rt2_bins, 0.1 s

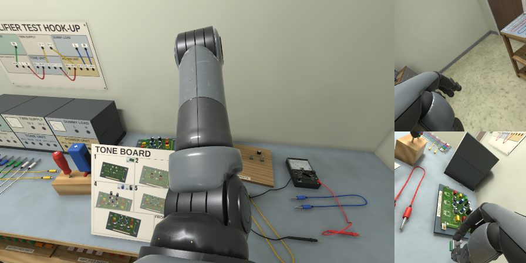R 186 -726 88, 4 0 -100, 96 -27 4, 2, tips 15 34 124, 25 60 125, 6 45 64, -14 42 57. L 556 242 384, 0 0 -100, -100 0 0, 96, tips 17 13 122, 29 -106 123, 6 -107 125, -18 -107 121. Base. Head -83 35. Camera 61 -87 607, 10 -81 -58, -99 -12 0

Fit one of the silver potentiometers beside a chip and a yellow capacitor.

0 146 129 127 128 128 132 255 129 128 128 128 128 128 128 128 128 128 128 128 128 128 128 128 128 128 0 128 128 128 128 128 128 128 128 128 128 128 128 128 128 128 128 128
